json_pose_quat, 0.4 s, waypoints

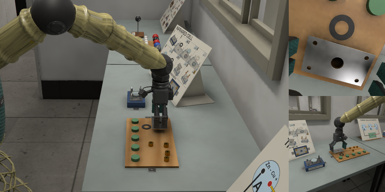R 817 -43 36, 1 0 -100, 2 100 0, 112. Camera 681 -1275 728, 6 90 -43, 100 -5 2
{"arm": {"position": [0.817, -0.043, 0.036], "rotation": [0.003, 0.008, 1.000, 0.000], "gripper": 0.112}}

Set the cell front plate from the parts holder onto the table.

{"arm": {"position": [0.817, -0.043, 0.025], "rotation": [0.001, 0.016, 1.000, 0.002]}}
